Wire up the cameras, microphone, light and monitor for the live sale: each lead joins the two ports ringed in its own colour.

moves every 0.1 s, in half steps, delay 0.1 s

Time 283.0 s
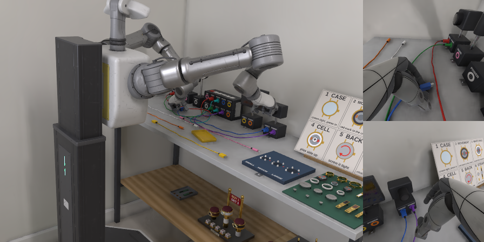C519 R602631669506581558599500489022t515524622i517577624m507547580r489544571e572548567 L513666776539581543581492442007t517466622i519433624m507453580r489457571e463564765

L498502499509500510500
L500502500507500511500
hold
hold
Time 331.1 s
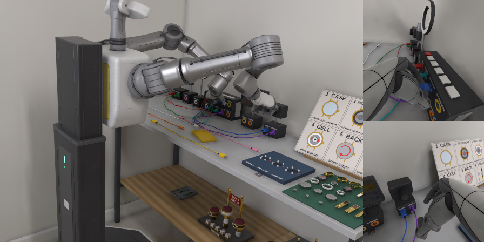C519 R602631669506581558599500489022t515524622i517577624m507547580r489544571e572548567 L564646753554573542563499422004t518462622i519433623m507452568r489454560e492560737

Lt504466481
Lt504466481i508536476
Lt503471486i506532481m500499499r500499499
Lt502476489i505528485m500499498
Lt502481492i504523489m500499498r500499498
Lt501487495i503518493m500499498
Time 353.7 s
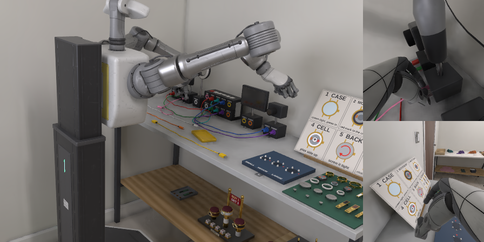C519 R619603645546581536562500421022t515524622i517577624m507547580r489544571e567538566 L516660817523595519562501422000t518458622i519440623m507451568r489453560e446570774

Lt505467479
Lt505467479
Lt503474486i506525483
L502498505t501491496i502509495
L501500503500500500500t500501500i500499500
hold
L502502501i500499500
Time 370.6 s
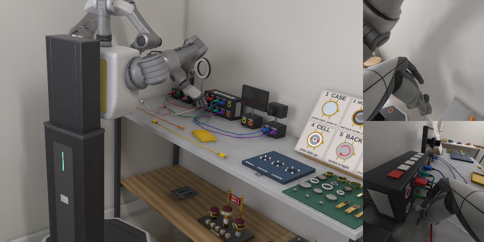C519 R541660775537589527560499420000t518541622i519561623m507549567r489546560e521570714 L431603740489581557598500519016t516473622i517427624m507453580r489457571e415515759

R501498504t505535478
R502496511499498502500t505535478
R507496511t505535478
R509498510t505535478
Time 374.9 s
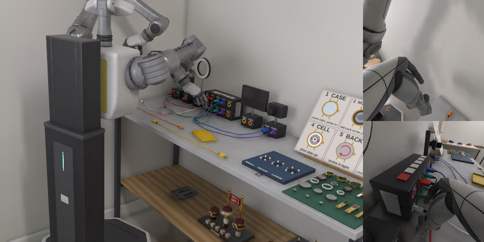C519 R538656779537589527560499420019t516527622i517578623m507547580r489544571e518567715 L445585761488582556598501520016t516473622i517427624m507453580r489457571e407505751

R456436485i500497500 L544444564e516494484
R466424482i501495500 L544446564e523490476
R469420479500498500500 L542448557e525496483
R468434481500488500500 L533456545e521504494
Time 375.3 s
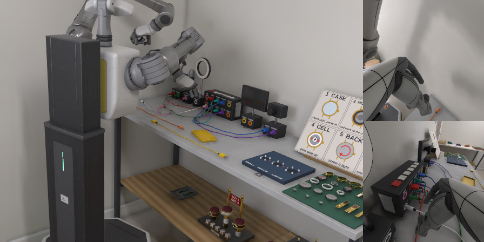C519 R529642777537589527561499420018t516528622i517575624m507547580r489544571e517555713 L455574775488582556598501520016t516473622i517427624m507453580r489457571e410503747

R465458484501478498500e492450487 L523468531
R468486493501470498500 L511484517
R473506499501466498500 L502494505
R475514500503464499500
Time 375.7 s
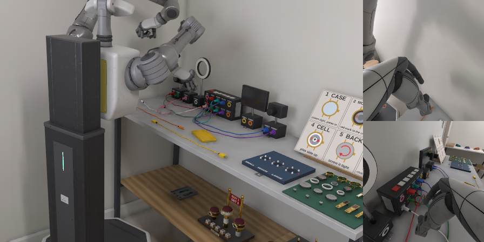C519 R522635775533588534574499432017t516528622i518574624m507547580r489544571e516546711 L459568781488582557598501519016t516473622i517427624m507453580r489457571e412504747

R475512500503464499500
R475510500503464499500 L501498496
R475510500503464499500
R475508500504464499500
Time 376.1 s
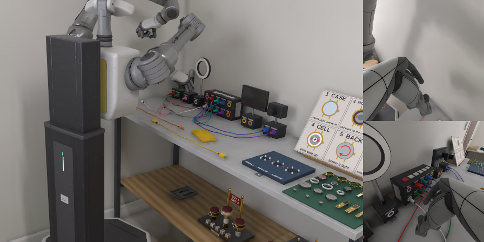C519 R517638776523587543589499454017t516528622i518574624m507547580r489544571e516543709 L459568781489581557598500519016t516473622i517427624m507453580r489457571e412504747

R475506500504464499500
R475506500504464499500
R475506500502464501500
R476506502502464501500
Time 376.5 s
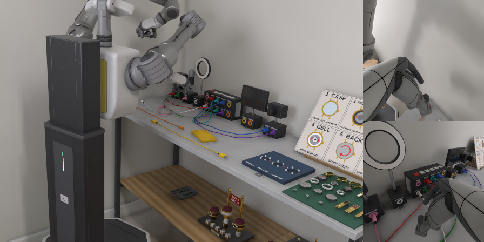C519 R511640777511586550598499479017t516528622i518574624m507547580r489544571e517540707 L459568781489581557598500519016t516473622i517427624m507453580r489457571e412504747

R476506502504464499500
R477508500504464499500
R477506500504464501500e509494492
R476506502504464501500
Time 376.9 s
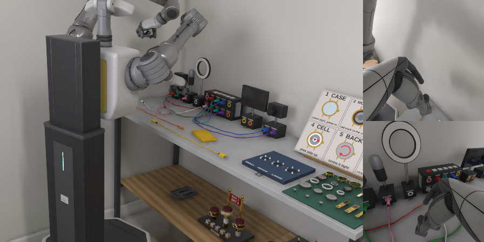C519 R505642778497585553600499506017t516528622i518574624m507547580r489544571e518538705 L459568781489581557598500519016t516473622i517427624m507453580r489457571e412504747

R476506502504464501500
R477508500504464501500
R477510500504464501500
R476520502504464501500
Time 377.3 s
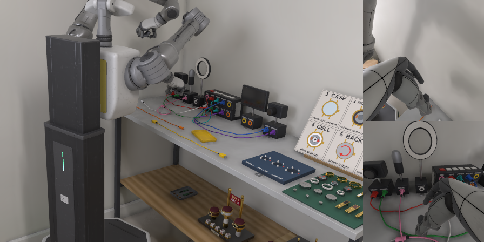C519 R499644779483583553595500532017t516528622i518574624m507547580r489544571e521538704 L459568781489581557598500519016t516473622i517427624m507453580r489457571e412504747

R478530503502466501500
R478540503501468503500
R478544501503470503500e518540508
R483542501503476503500
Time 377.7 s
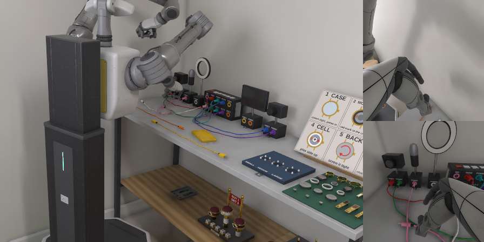C519 R494651780469582548584500554017t516528622i518574624m507547580r489544571e525544704 L459568781489581557598500519016t516473622i517427624m507453580r489457571e412504747

R487534500502480501500
R492518499
hold
R499498497502500501500
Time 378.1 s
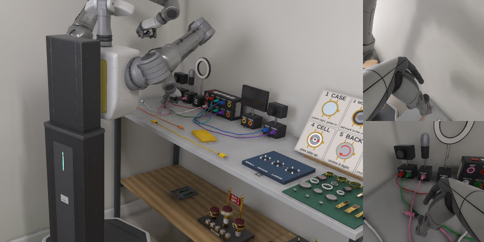C519 R492657780464582545577500563017t516528622i518574624m507547580r489544571e527549705 L459568781489581557598500519016t516473622i517427624m507453580r489457571e412503747

hold
R501498498
hold
hold
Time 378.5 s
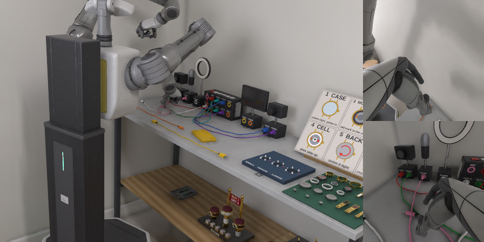C519 R492657780463581545577500563017t516528622i518574624m507547580r489544571e527549705 L459568781489581557598500519016t516473622i517427624m507453580r489457571e412503747

R488500511t500503500i500496500
R477502524t501505500i501494500
R473502531t501505500
R473502531t501505500i501494500
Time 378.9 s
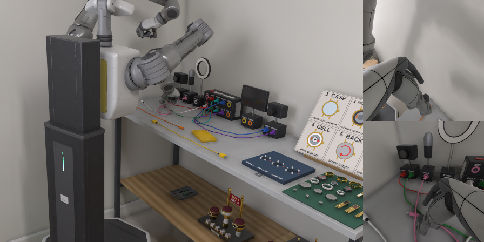C519 R488658784463581545577500563010t517532622i518569624m507547580r489544571e524550708 L459568781489581557598500519016t516473622i517427624m507453580r489457571e412503747

R473502529500502500500t501505500i500494500e465510522
R473502529t501505500i500494500e465512522
R475502531t501505500i500494500e468512519
R475504530t501505500
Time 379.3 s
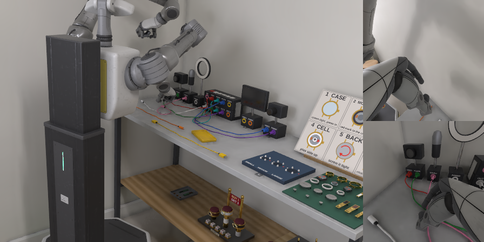C519 R483659791464581545578500563001t518538622i519562624m507547580r489544571e517552712 L459568781489581557598500519016t516473622i517427624m507453580r489457571e412504747

R480514521t500504499i501495498
R487524513t501512496i502488494m500500498r500500497
R496532505t500501500i500501500m500500501r500499500
R498530499r500500501
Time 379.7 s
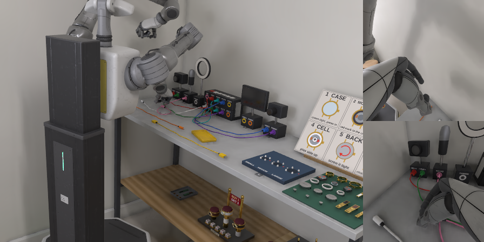C519 R480664795464582545578500563000t519544621i520556622m507547579r489543570e514557715 L459568781489581557598500519016t516473622i517427624m507453580r489457571e412504747

R499518496
hold
hold
R501500498
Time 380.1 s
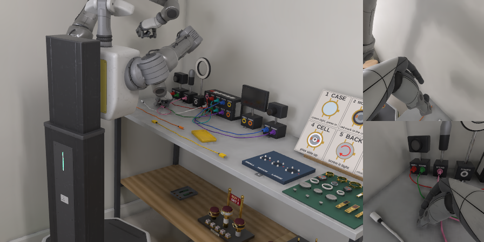C519 R480666795464582545578500563000t518542622i519560624m507547581r489544571e514560715 L459568781489581557598500519016t516473622i517427624m507453580r489457571e412504747

hold
Rt500499500
Rt499495500i499504500
R501500496t499492500i499508500
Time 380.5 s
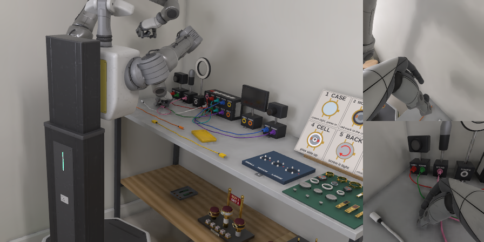C519 R480666795464582545578500563000t518540622i519561624m507547581r489544571e514560715 L459568781489581557598500519016t516473622i517427624m507453580r489457571e412504747

Rt498490500i498510500
Rt499490500i499509500
Ri499506500
hold
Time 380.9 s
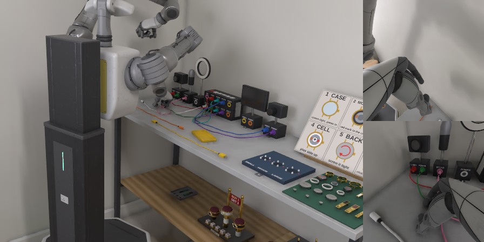C519 R480666795464582545578500563015t516529622i518573624m507547581r489544571e514560715 L459568781489581557598500519016t516473622i517427624m507453580r489457571e412504747

Rr500499501
hold
R501500496
R504500495r500500501
R508500488
R513500479
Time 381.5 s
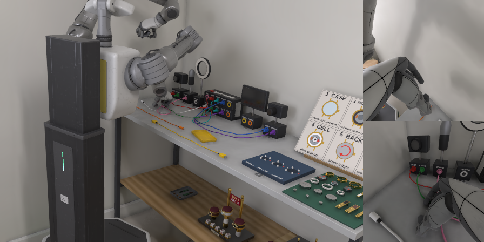C519 R480666794464582545578500563016t516528622i517574624m507547581r489543571e515559715 L459568781489581557598500519016t516473622i517427624m507453580r489457571e412504747

R519500475r500501501
R520500471e520496490
R521500469
R519500470m499499499
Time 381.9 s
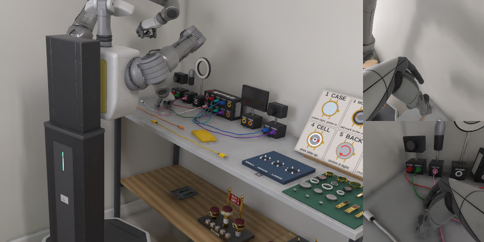C519 R485666789464582545578500563017t516528622i517574624m507547581r489544572e519558713 L459568781489581557598500519016t516473622i517427624m507453580r489457571e412504747

R518498477
R513500481r500500499
R502500494
R491502508m501501501
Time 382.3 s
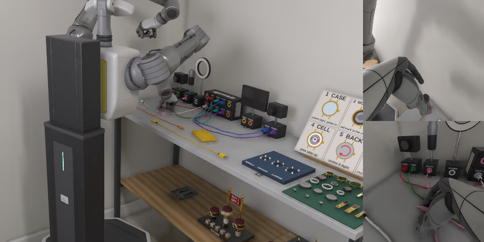C519 R487666785464581545578500563016t516528622i517574624m506546580r489544572e522558711 L459568781489581557598500519016t516473622i517427624m507453580r489457571e412504747

R488502511
Rt500500501
R497502501
hold
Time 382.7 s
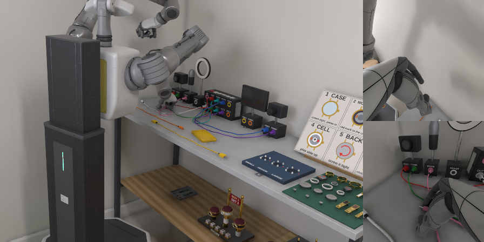C519 R486666787464581545578500563016t516528622i517573623m507547581r489544571e521558712 L459568781489581557598500519016t516473622i517427624m507453580r489457571e412504747

hold
Rt500503500i500496500
Rt501504500i501495500
Rt501504500
Rt501504500i501495500
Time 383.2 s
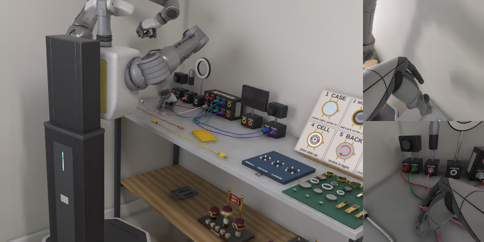C519 R486666787464581545578500563011t517531622i518569623m507547581r489544571e521558712 L459568781489581557598500519016t516473622i517427624m507453580r489457571e412504747

Rt500504501
Ri500496501
Rt501504501i500496501
Rt501504500i500495500
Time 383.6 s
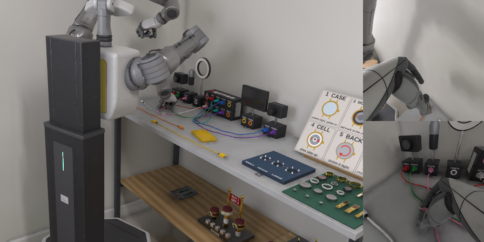C519 R486666787464581545578500563004t517536622i519565624m507547581r489544571e521558712 L459568781489581557598500519016t516473622i517427624m507453580r489457571e412504747

Rt501505500i501494500
Rt501505500i501495500
Rt500502500i500497499m499500499
Rt501507497i501493496m500500497r500500498
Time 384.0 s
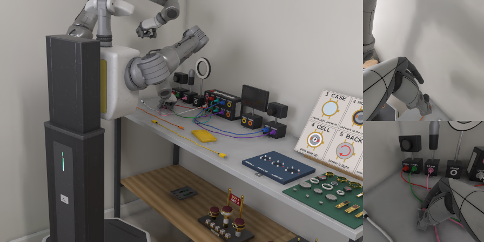C519 R486666787464581545578500563000t518539623i519561625m507547580r489544571e521558712 L459568781489581557598500519016t516473622i517427624m507453580r489457571e412504747

Rt501512496i502488494m500500496r500500497
Rt501512496i502488494r500500497
R499494497t501511496m500500497r500500497
R499488497t501511496m500500497r500500497
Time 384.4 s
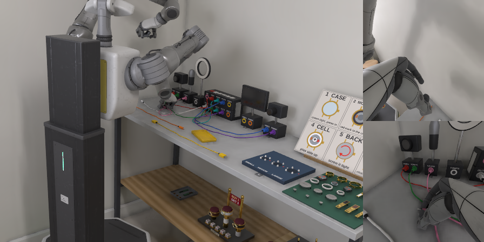C519 R486666787464581545578500563000t518540622i519560624m507548576r489544568e521558712 L459568781489581557598500519016t516473622i517427624m507453580r489457571e412504747

R498482499t501509497i502491496m500500497r500500497
R500476500t500506498i501494497m500500497r500500497
R501472498i501495498m500500497r500501497e495476496
R501470498t500505498m500500497
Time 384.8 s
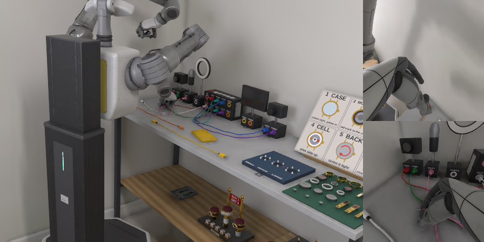C519 R486663788464581545578500563000t518540622i519560624m507548573r489544564e521554711 L459568781489581557598500519016t516473622i517427624m507453580r489457571e412503747

R499476497m500500497r500501498
R499488497r500501499
hold
hold
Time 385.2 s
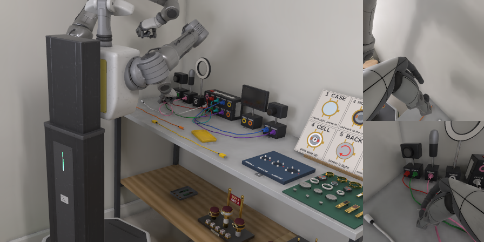C519 R486659787464581545578500563000t518540622i520561624m507548569r489545562e520552710 L459568781489581557598500519016t516473622i517427624m507453580r489457571e412503747

R490508503
R483516507
R480520508
R484520509
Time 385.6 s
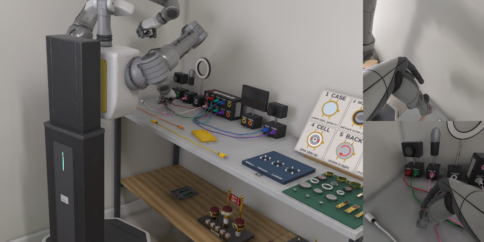C519 R484661789464581545578500563000t518540622i520561624m507548569r489546562e518555712 L459568781489581557598500519016t516473622i517427624m507453580r489457571e412503747

R487520506
R492518504
R498512499
R501504498
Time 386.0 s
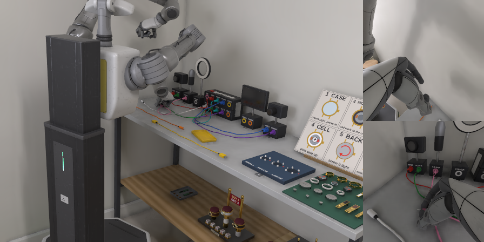C519 R481666790463581545578500563000t518540622i520561624m507548569r489546562e517559714 L459568781489581557598500519016t516473622i517427624m507453580r489457571e412503747

hold
hold
Rt500503499i500497498
Rt500499500i500499500
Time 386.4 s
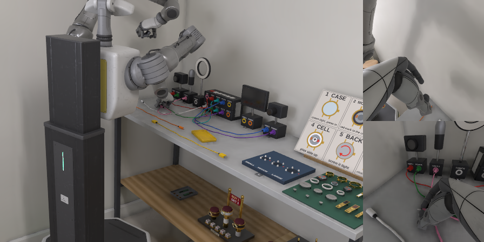C519 R482666790464581545578500563000t518539622i519561624m507548569r489546562e517559714 L459568781489581557598500519016t516473622i517427624m507453580r489457571e412503747

Ri500501500
hold
Rt500499500i500501500
Ri500501500
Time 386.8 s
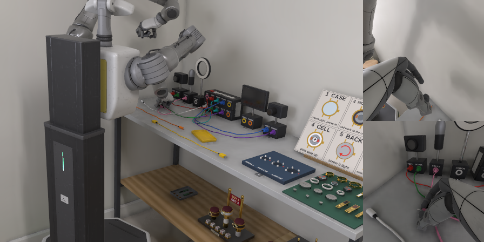C519 R482666790464581545578500563001t518538622i519562625m507548569r489546562e517559714 L459568781489581557598500519016t516473622i517427624m507453580r489457571e412503747

Rt499495500i499506500m500500501
Rt499493500i499508499m500499505r500499504
Rm500500507r500499506
Rt500498500m500500507r500499506
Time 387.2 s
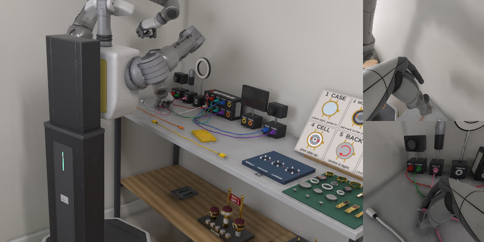C519 R482666790464581545578500563010t517532622i519569624m507547574r489545565e517559714 L459568781489581557598500519016t516473622i517427624m507453580r489457571e412503747

Rt500499500m500500505r500499505
Rm500500504
Rr500499502
Rr500500501
hold
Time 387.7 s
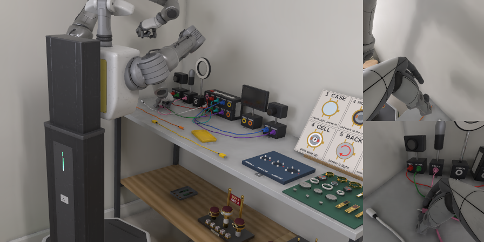C519 R482666790464581545578500563011t517531622i518570624m507547580r489544571e517559714 L459568781489581557598500519016t516473622i517427624m507453580r489457571e412503747

hold
R502498494
R506500489
R511500485i499499500
R512502483
R509502486
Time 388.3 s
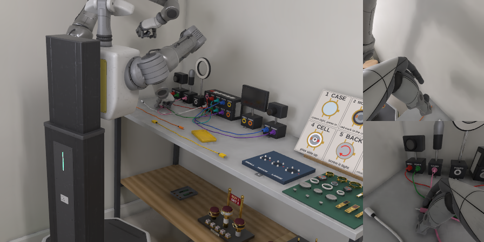C519 R483666789464581545578500563011t517531622i518570624m507547580r489544571e519559713 L459568781489581557598500519016t516473622i517427624m507453580r489457571e412503747

hold
Rt500500501
Ri500501500
hold
Rt500502500i500497500
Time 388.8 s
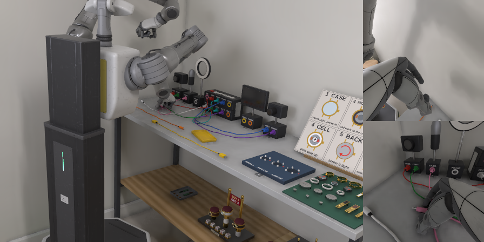C519 R484666787464581545578500563010t517532622i518570623m507547580r489544571e520559712 L459568781489581557598500519016t516473622i517427624m507453580r489457571e412503747

R501502498t501504500i501495500
hold
Rt501504500i501495500
Rt501504500i500496500
Ri500496501
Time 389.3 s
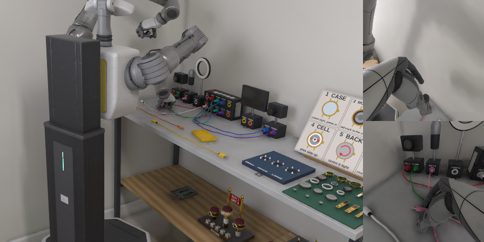C519 R484666787464581545578500563003t517537622i519564623m507547580r489544571e520559712 L459568781489581557598500519016t516473622i517427624m507453580r489457571e412503747

Rt500504501i500496501
R499500497t500499500i500499500
Rt501505499i501495498m500500499r500500499
Rt501509497i502491495m500500496r500500497
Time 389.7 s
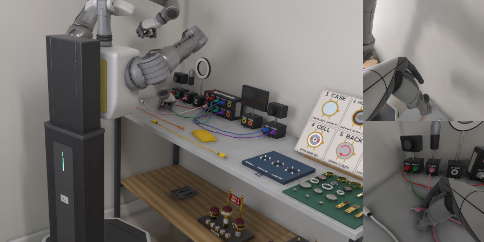C519 R484666787464581545578500563000t518538622i519562624m507547580r489544571e520559712 L459568781489581557598500519016t516473622i517427624m507453580r489457571e412503747

Rt501512496i502488494
Rt501511497m500500497r500500497
R499496497t501511496m500500497r500500497
R499490497t501510496m500500497r500500497e494490500
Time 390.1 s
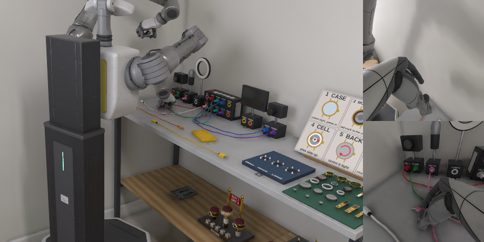C519 R484666787464581545578500563000t518540622i519560623m507547576r489544567e520558712 L459568781489581557598500519016t516473622i517427624m507453580r489457571e412503747

R500482500t501509497i502491496m500500497r500500497
R498476499t501505498i501494498m500500497r500501497
R499472497i500495498m500500497r500501497
R499470497t500505499m500500497
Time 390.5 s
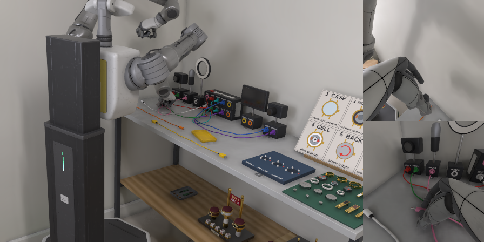C519 R484663787464581545578500563000t518540622i520560624m507547572r489544563e519554712 L459568781489581557598500519016t516473622i517427624m507453580r489457571e412504747

R501474498m500501498r500501499
hold
hold
hold
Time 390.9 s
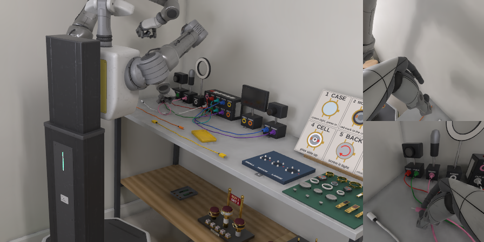C519 R484659787464581545578500563000t518539623i519560624m507548569r489545562e519552711 L459568781489581557598500519016t516473622i517427624m507453580r489457571e412504747

R511480493498508499500t501509496i502491495m500500501r500500501
R521460488498518499500t502515493i503485492
R530444485498528499500t502519491i504482489m499500500r500501499
R536440483498532499500t502523490i504479487m500500499e491450484
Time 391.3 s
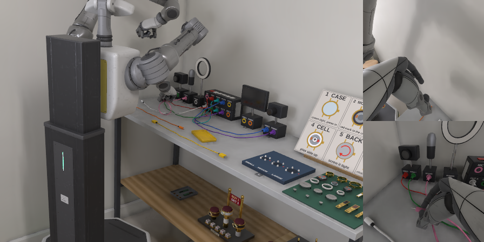C519 R487654786468582548583500556000t518540622i519559623m507548570r489545563e519546709 L459568781489581557598500519016t516473622i517427624m507453580r489457571e412504747

R538442481496532499500t503526487i505477484m500500498
R536450481497534497500t504530484i506474481r500500499
R536462483497536497500t504532481i506471478
R533474484496536499500t505535478i508469474
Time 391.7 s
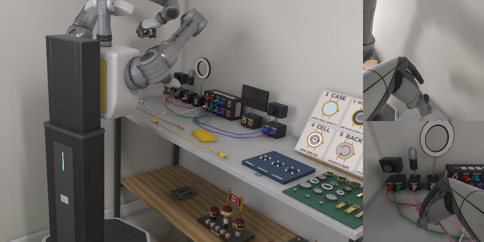C519 R496643782481583553594500534000t518540622i520559623m507548568r489546561e517537705 L459568781489581557598500519016t516473622i517427624m507453580r489457571e412503747

R532488486496536499500t505535479
R530496485496536499500t505535479
R530498485496536499500t505535479
R530498485496536501500t504532482i507471478
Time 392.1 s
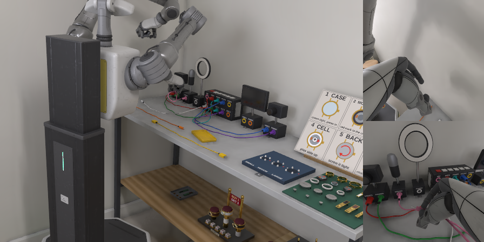C519 R503641780495584554600500508000t518541622i519560623m507548568r489546561e516537706 L459568781489581557598500519016t516473622i517427624m507453580r489457571e412503747

R530500485496536501500t503528484i506473481m500501499e492512510
R530500487496536499500t503524488i505477485r499501499e492514510
R530498487496536499500t502519491i504482489m500501498r499501498e497518509
R530498485496536501500t502517492i503484491m500500499r500501499
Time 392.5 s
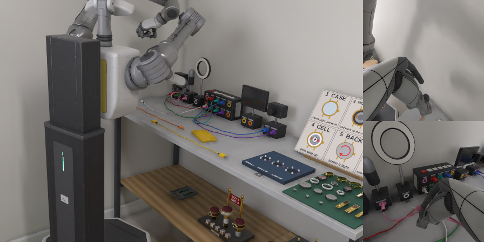C519 R510641777509586551598500482000t518541622i519559623m507549567r489547560e515539708 L459568781489581557598500519016t516473622i517427624m507453580r489457571e412504747

R532498486496536501500t502517492
R532498488497536501500t502517492m500500501r500500501
R532498488497536501500t502517492
R532498486497536501500t502517492
